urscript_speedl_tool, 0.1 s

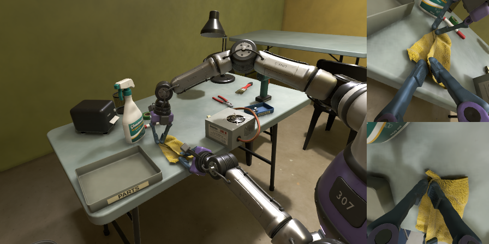R -137 529 819, -19 97 -15, 92 23 33, 2. L -36 525 690, -56 37 74, 34 -71 62, 2. Camera 548, -3 48 88, 100 7 0

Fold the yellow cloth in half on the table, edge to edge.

speedl(in_tool([0.000, 0.000, 0.000, 0.00, 0.00, 0.00]), a=5) # right
rq_move(255) # right
speedl(in_tool([0.000, 0.000, 0.000, 0.00, 0.00, 0.00]), a=5) # left
rq_move(254) # left
